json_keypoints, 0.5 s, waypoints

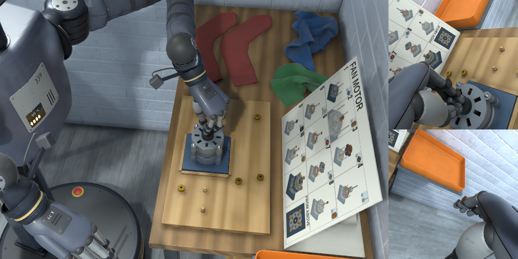R 401 -272 278, 0 0 -100, 100 0 0, 96, tips 15 -12 123, 21 106 124, 4 106 125, -13 107 122, -28 104 102. L 466 185 130, 1 0 -100, -92 38 -1, 0, tips 15 -40 124, 24 -50 125, 6 -48 124, -10 -42 58, -21 -41 52. Camera 721 -523 1049, -24 58 -78, 92 38 0
{"right": {"points": [400.9, -271.9, 397.6, 343.2, -271.9, 277.5, 459.2, -271.9, 277.7], "thumb": [14.9, -12.0, 123.1], "index": [21.1, 105.6, 124.2], "middle": [4.0, 106.3, 125.3], "ring": [-12.5, 106.7, 121.6], "little": [-28.1, 104.3, 102.2]}, "left": {"points": [464.5, 184.9, 250.2, 456.5, 188.4, 130.1, 475.0, 180.7, 130.3], "thumb": [14.7, -39.8, 123.9], "index": [24.3, -50.0, 125.4], "middle": [6.0, -47.9, 123.8], "ring": [-10.3, -41.5, 58.2], "little": [-21.5, -41.2, 52.3]}}

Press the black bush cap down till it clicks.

{"right": {"points": [404.4, -271.4, 397.1, 346.3, -271.4, 277.2, 462.3, -271.5, 277.1]}, "left": {"points": [466.8, 184.8, 250.3, 449.5, 192.0, 130.4, 483.9, 177.8, 130.3], "thumb": [15.1, -29.4, 124.9], "index": [24.6, -63.0, 126.4], "middle": [6.0, -64.1, 125.9], "ring": [-10.2, -40.3, 65.0], "little": [-21.3, -39.6, 57.5]}}
